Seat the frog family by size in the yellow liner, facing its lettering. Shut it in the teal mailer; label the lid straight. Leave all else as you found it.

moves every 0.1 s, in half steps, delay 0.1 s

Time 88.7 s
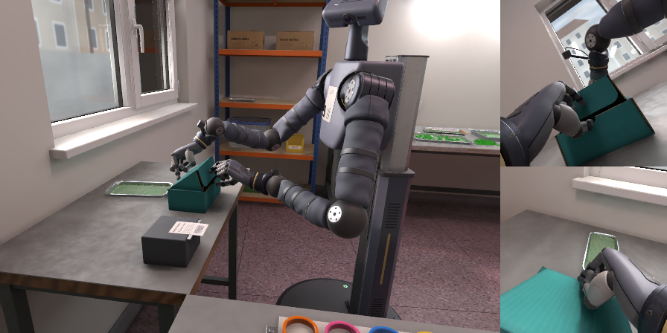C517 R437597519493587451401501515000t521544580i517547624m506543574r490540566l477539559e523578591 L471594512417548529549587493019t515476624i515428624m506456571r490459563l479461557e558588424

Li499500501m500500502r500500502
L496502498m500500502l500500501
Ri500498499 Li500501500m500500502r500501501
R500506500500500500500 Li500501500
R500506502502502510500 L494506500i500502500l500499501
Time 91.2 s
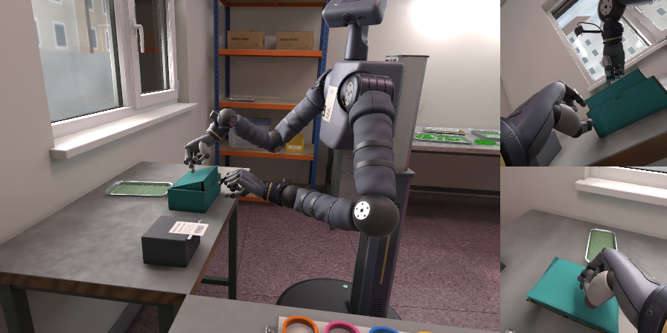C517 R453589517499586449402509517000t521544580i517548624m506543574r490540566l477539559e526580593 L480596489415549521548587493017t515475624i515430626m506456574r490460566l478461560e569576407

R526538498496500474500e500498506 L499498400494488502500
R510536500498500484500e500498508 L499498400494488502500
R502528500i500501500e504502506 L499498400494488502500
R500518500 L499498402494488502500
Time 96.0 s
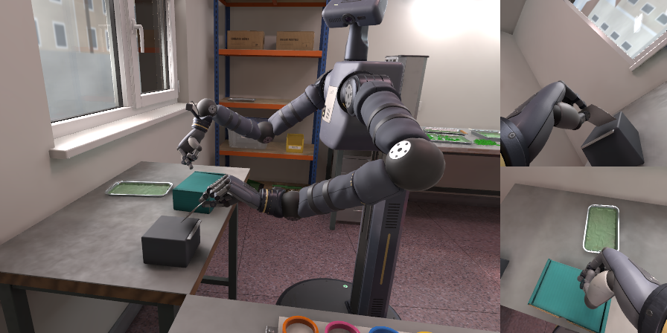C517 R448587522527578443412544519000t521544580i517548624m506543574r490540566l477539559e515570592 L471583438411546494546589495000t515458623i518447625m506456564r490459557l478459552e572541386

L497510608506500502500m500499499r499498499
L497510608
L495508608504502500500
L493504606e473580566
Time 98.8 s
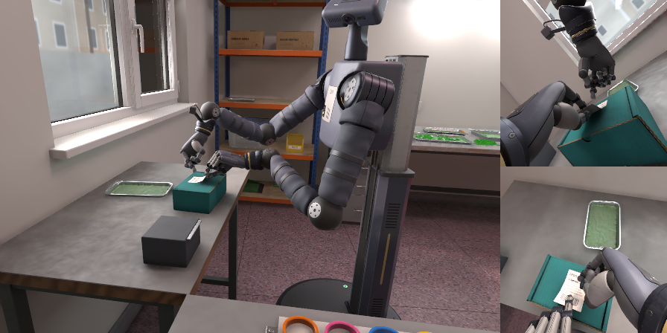C517 R451591521526578443412543519000t521544580i517548624m506543574r490540566l477539559e518572593 L464593515429570494571571498000t516458623i518448625m506455563r490457556l478458551e551594446

R526528486 L502510500
R516524494 L502506500
R508520500
R502514500 Lt502494498i500508497
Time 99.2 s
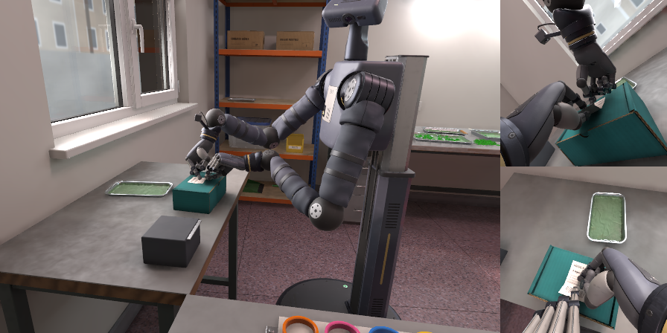C517 R456596518526578443412543519000t521544580i517547624m506543574r490540566l477539559e521576593 L464595515430571494571570499000t516458623i518448625m506455563r490457556l478458551e552595446

R502510500500500498500i500502501 L498498500t501498499i500503499
Ri499504501 L496496500t500501500i500499500
L494494500t500502500i500497500
Ri499504501 L494494502t500503500i500496500
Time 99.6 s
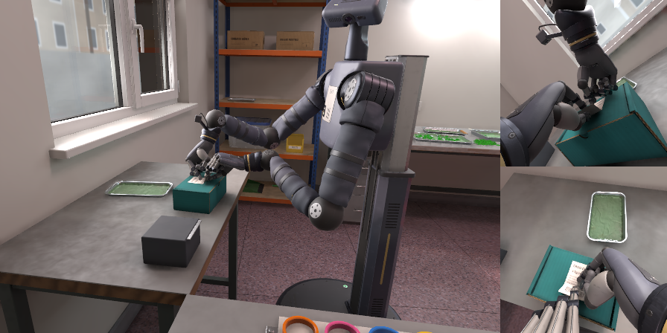C517 R456597519526578443412544518000t521544580i518544623m506543574r490540566l477539559e522576593 L464594515430571494571570499000t516460623i517447625m506455563r490457556l478458551e551595446

R502508500i499507502 L496492502t500503500i500495500
Ri499508503 L498492500t499507500i499493500m500502504r500502504l501502502
Rt500501500 L502494500t500507500m500501504r500501504l501503503
L506496500t500506500m500500505r500502507l501502505
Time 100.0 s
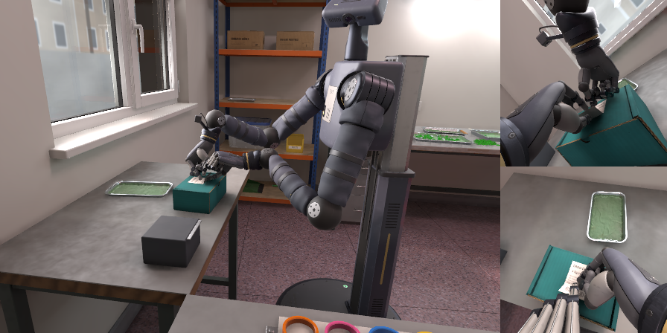C517 R456597519526578443412544518000t521543580i518544623m506543574r490540566l477539559e522576593 L463593515430571494571570499005t515468624i517440625m506456565r490458558l478460552e551594447

Ri498507502 L512496498t500504500i499498500m500500503e500500494
Ri498508503 L516496496r500500503l500500503e502500492
L514496498m500502504r500500502e504500496
Ri498510503 Lt499498500m500501504r500500502l500500502
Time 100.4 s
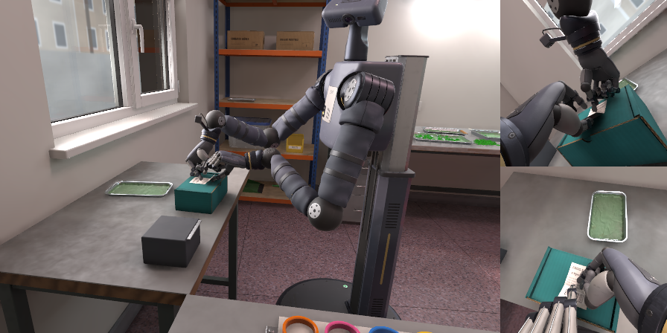C517 R456597518527578443412544518000t521544580i518543623m506543574r490540566l477539559e522577593 L465592515430571494571570499012t515474624i516437625m506456569r490459563l478461557e551595446

L504498500t499497500
Ri498510503 Lt499496500m500500502r500500502l501500502
Lm500499502
Ri498511504 Lt499497499
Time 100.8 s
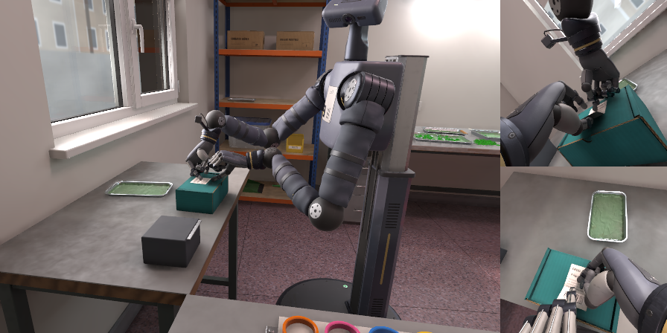C517 R456597518527578443412544518000t521544580i518544622m506543574r490540566l477539559e522577593 L466592515430571494571570499010t515472625i516437625m506457573r490459566l479461559e551595446

R500504502i497513504 Lt499497499
R500496502504496502500i498512504 L498500500
R498488504506494506500i498511504 L496500500
R490490504508494510500i498511503 Lt499498500
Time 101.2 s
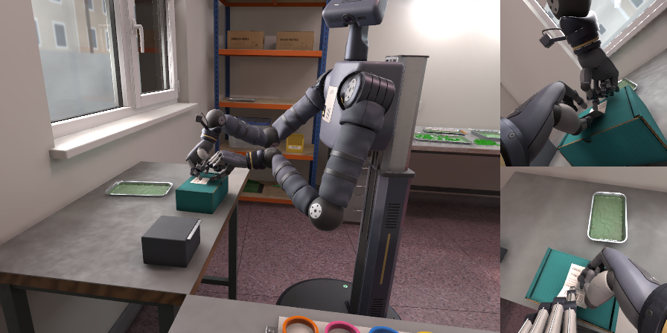C517 R456596519527579444411543517000t521544580i517549624m506543574r490540566l477539559e522576593 L466592515430571494571570499008t515470624i516437625m506456574r490459566l479461560e551595446

R482498504510496512500i499506502 Lt499498500
R484512504508498510500i499506501
R492522502504500506500i499505501
R498522500 Lt499499500
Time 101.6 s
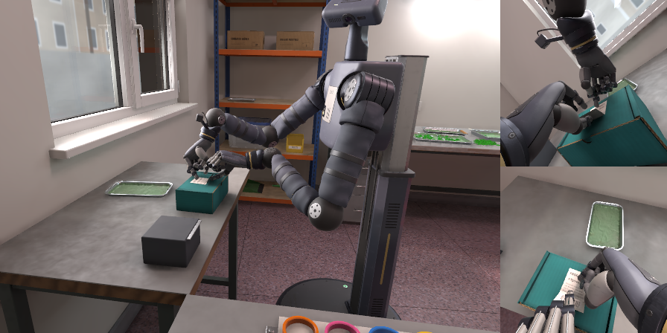C517 R453596520522583449408535517000t521544580i517548624m506543574r490540566l477539559e520575593 L465592515430571494571570499007t515469624i516437625m506456574r490459566l479461560e551594446

R502516500i498509503
R508504498i498509503 Lt500501500
R514492498
R524494496i499507502 L500502500
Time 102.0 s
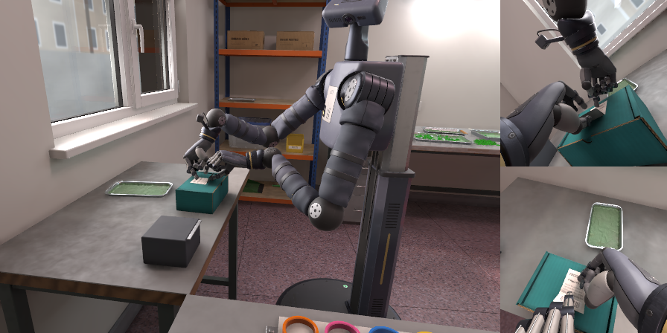C517 R453596519521584449408534518000t521544580i517549625m506543574r490540566l477539559e520575593 L465592515430571494571570499007t514469624i516437625m506456574r490459566l479461560e551594446

R532502494i500502500
R526514496i500499499
R514522498
R504520498i500501500
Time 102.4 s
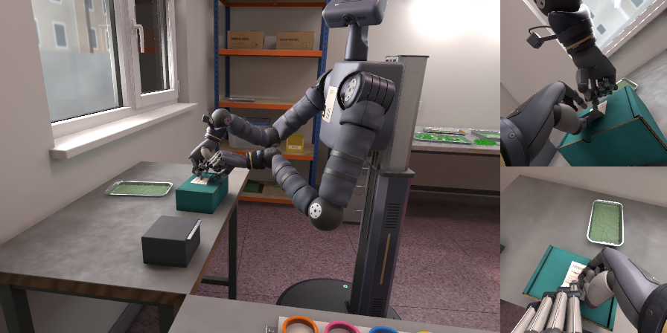C517 R458596519521584449408534518000t521544580i517549624m506543574r490540566l477539559e522577594 L466592515430571494571570499008t514469624i516437625m506456574r490459566l479461560e551595446

R504516498i499502501
Ri499502502
L500500498
Ri499504502 L508498498
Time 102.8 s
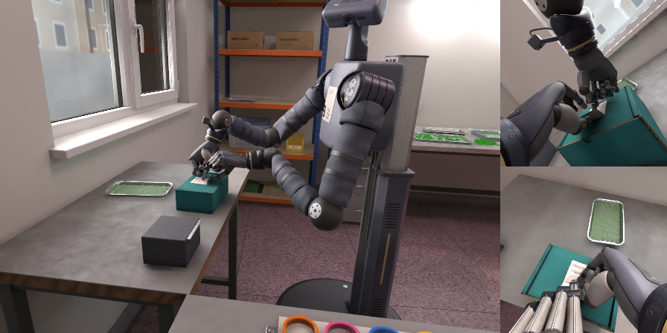C517 R458597518521584449408534518000t521544580i518542622m506543574r490540566l477539559e523577594 L466592515430571494571570499008t514469624i516437625m506456574r490459566l479461560e551595446

Ri499504501 L512498498
Ri499505501 L510500498
R502508500i499506502 L506500498
hold
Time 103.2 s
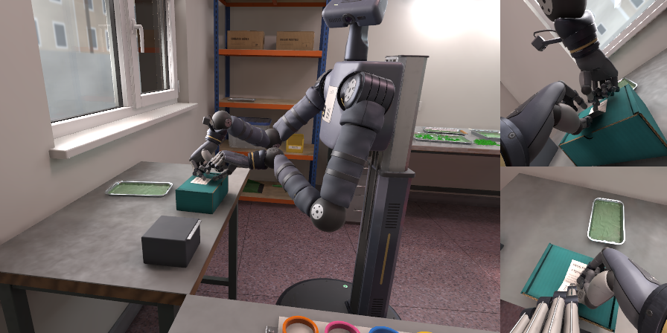C517 R459598518521584449408534518000t521544580i518541621m506543574r490540566l477539559e523578594 L468592514430571494571570499008t514469624i516437625m506456574r490459566l479461560e552595445

hold
hold
R496490500i499505502 L526500492500502504500t501497500i500501500
R488478500i499504502 L554500484502506508500t501493498i500506498m500500498r500500498l500499498
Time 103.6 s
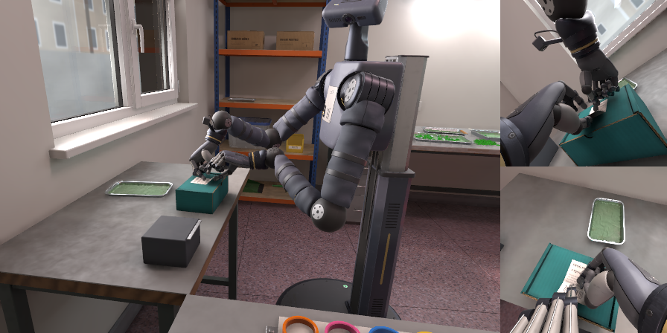C517 R459597518521584449408534518000t521544580i518542621m506543574r490540566l477539559e523578594 L468592514429571494571571499008t514469624i516437625m506456574r490459566l479461560e553595445

R472476502500500498500i500501501e476476498 L570506481504504516500t501498500i500501500m499500500r500500499l500499500e554498456
R462488504i500501501 L570514485504502524500t500496499i500504499m500500499r500500499l500500499e554496462
R470502506498500498500i499502501 L548526494498504524500t501493498i501506498m500500497r500500497l500500497e538494470
R486514504 L522534498494506520500t500501500i500499500m500500501r500500501l500500501e518494478
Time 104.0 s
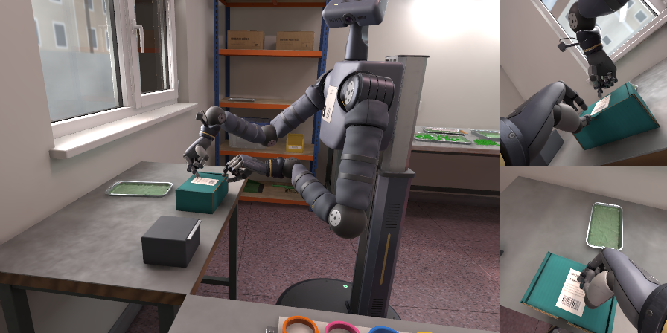C517 R453594519523583450408536518000t521544580i518546624m506543574r490540566l477539559e519574593 L482594511421561498561579498000t515464623i516442624m506456573r490459565l479461559e563595437

R494520502500500500500 L508536500492506518500t499505502i499495502e506494482
R496518500 L506536500492506516500t499507502i499495502m500500502r500500502l500500502
R500514500i500503501 L494538502494504510500m500500501
R508510498i499504502 L482536502l501500500
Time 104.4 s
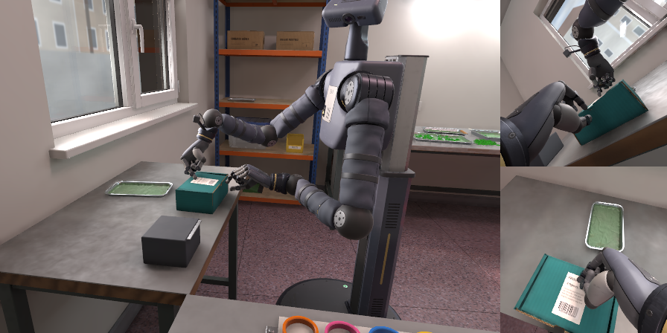C517 R451597520523583449408536517000t521544580i518543623m506543574r490540566l477539559e519573593 L484601511413550498550586491005t515467624i516439625m506456574r490459566l478461560e566593433

R518510498502500502500i499506502 L482526504
R528510496 L488514502
R538508494502500504500i499507503
R544508492502500504500i499508503
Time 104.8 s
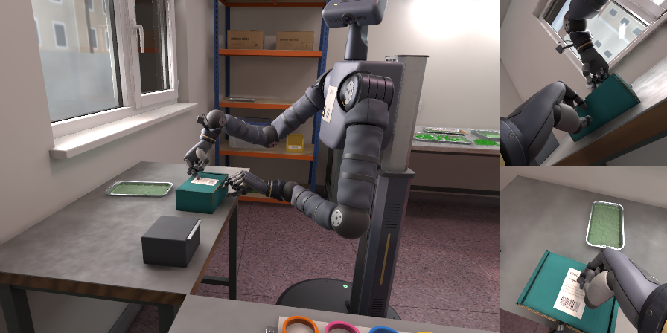C517 R454597519521584449408534518000t521544580i518543622m506543574r490540566l477539559e521575594 L481606512413549498549586490005t515468624i516439625m506456574r490459566l479461560e564594434

R546510492502500504500
R546510492502498504500i499507502
R542510492502498504500i498508503
R538510492502500504500i498509503
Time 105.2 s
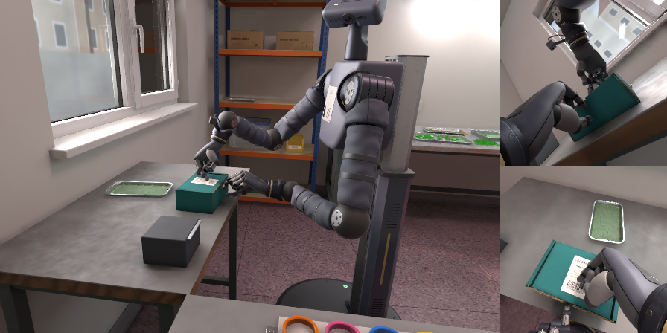C517 R463597517518585450406530517000t521544580i518545623m506543574r490540566l477539559e525579596 L481605512413550498550586490005t515468624i516439625m506456574r490459566l479461560e564594434

R530510494
R524512496502500500500
R514506498i498507502
R508498500
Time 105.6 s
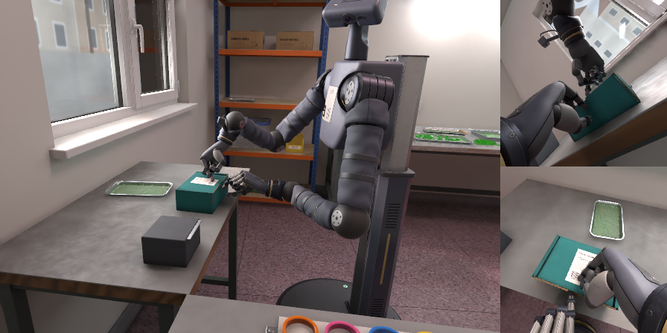C517 R468596516515585450405527518000t521544580i517548624m506543574r490540566l477539559e528581597 L481605511413550498550586490005t515468624i516439625m506456574r490459566l479461560e564594434

R502486500i499500500 L504500498
R500470502i500497499 L512498498
R498450508494500502500i500498500 L528492496
R498440518490502502500i500498500 L540484494
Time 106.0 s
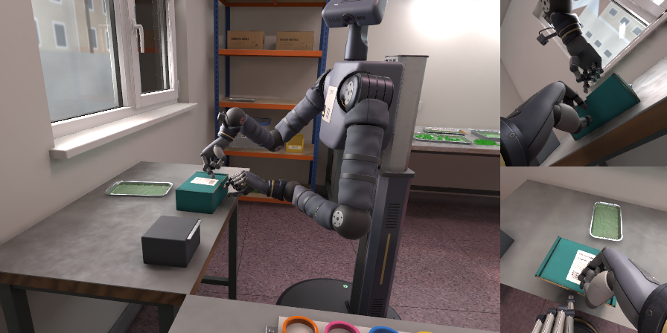C517 R468592516516585450406528518000t521544580i517549624m506543574r490540566l477539559e527580596 L483605511413550498550586491005t515468624i516439625m506456574r490459566l479461560e565594434

R498438538 L550476492
R500442552 L552472490
R500460544498500500500 L538478492
R500482524 L520486496
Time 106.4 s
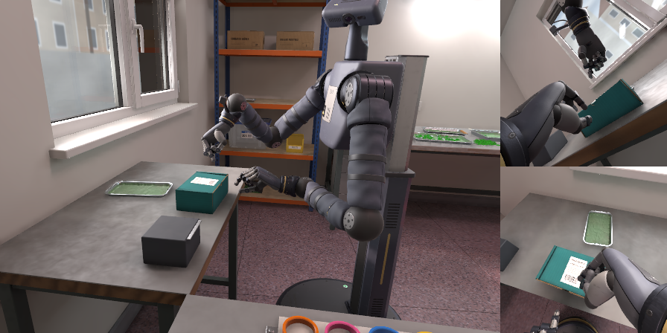C517 R468579525514583447406527518000t521544580i517548625m506543574r490540566l477539559e525577601 L493600509413550498550586490005t515468624i516439625m506456574r490459566l479461560e571593430

R500496508
hold
R500500500 L500500500
hold
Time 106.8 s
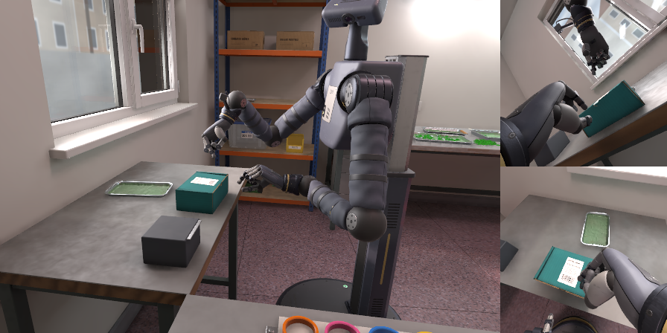C517 R468578527514583446406528518000t521544580i517548625m506543574r490540566l477539559e525576603 L494599509413550498550586490005t515468624i516439625m506456574r490459566l479461560e572592429

hold
hold
R500500500
hold
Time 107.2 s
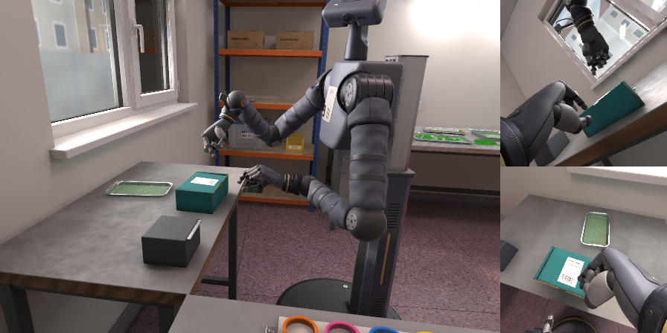C517 R468578527514583446406528518000t521544580i517548625m506543574r490540566l477539559e525576603 L494599509413550498550586490005t515468624i516439625m506456574r490459566l479461560e572592429

hold
hold
hold
hold
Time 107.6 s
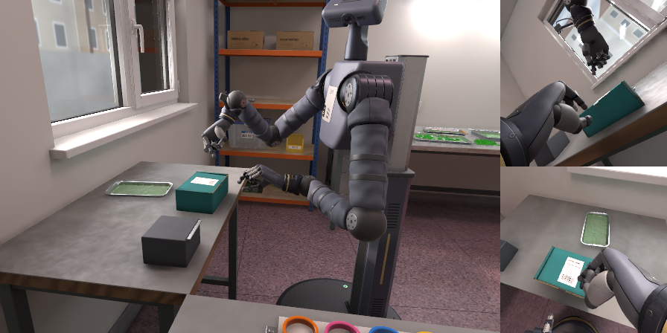C517 R468578527514583446406528518000t521544580i517548625m506543574r490540566l477539559e525576603 L494599509413550498550586491005t515468624i516439625m506456574r490459566l479461560e572592429

done
